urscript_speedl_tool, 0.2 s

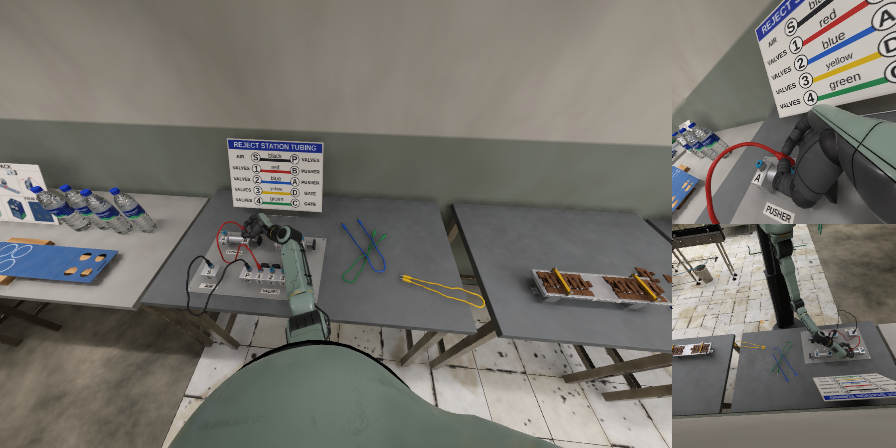R -390 712 609, -91 40 -8, -5 7 100, 0, tips 22 42 128, 25 67 130, 8 54 75, -14 53 67. Base. Head -15 48. Camera 799, 0 74 67, 100 0 0

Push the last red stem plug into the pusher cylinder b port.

speedl(in_tool([0.014, -0.006, 0.046, 0.00, 0.00, 0.00]), a=5)
rq_move(254)
set_thumb([0.000, 0.000, 0.000])
set_index([0.000, 0.000, 0.000])
set_middle([0.000, 0.000, 0.000])
set_ring([0.000, 0.000, 0.000])
set_base([0.000, 0.000, 0.00])
set_head([0.00, 0.00])
